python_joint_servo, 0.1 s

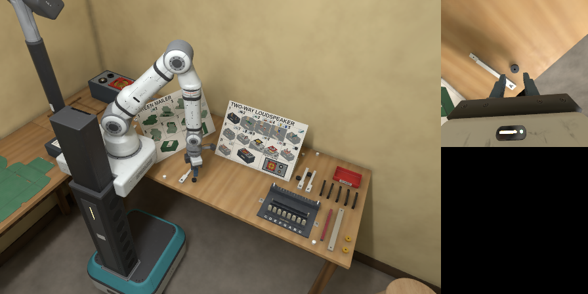R joints 68 37 141 0 3 -21, 177 -298 876, 0 1 -100, -74 -67 0, 37. Torso joints 599. Base. Camera -755 -782 2012, 68 26 -68, 40 -92 5
arm.servo_j([1.195, 0.640, 2.460, 0.003, 0.052, -0.366])
arm.gripper.move(0.037)
torso.move(0.599)
base.move(0.000, 0.000, 0.000)

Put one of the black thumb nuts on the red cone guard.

arm.servo_j([1.197, 0.736, 2.436, 0.001, -0.021, -0.365])
